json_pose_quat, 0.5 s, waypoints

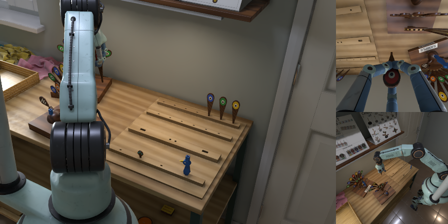R 531 367 275, 10 -4 -99, 57 82 2, 0, tips 0 -6 145, 6 3 145, -9 6 146. Base. Camera -489 -472 919, 74 38 -56, 47 -88 3
{"arm": {"position": [0.531, 0.367, 0.275], "rotation": [0.052, 0.298, 0.953, -0.005], "gripper": 0.000, "thumb": [0.000, -0.006, 0.145], "index": [0.006, 0.003, 0.145], "middle": [-0.009, 0.006, 0.146]}, "base": [0.000, 0.000, 0.000]}

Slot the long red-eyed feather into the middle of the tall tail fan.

{"arm": {"position": [0.474, 0.457, 0.267], "rotation": [0.029, 0.309, 0.950, -0.012], "gripper": 0.022, "thumb": [0.000, 0.015, 0.131], "index": [-0.020, -0.012, 0.123], "middle": [0.017, -0.010, 0.124]}}
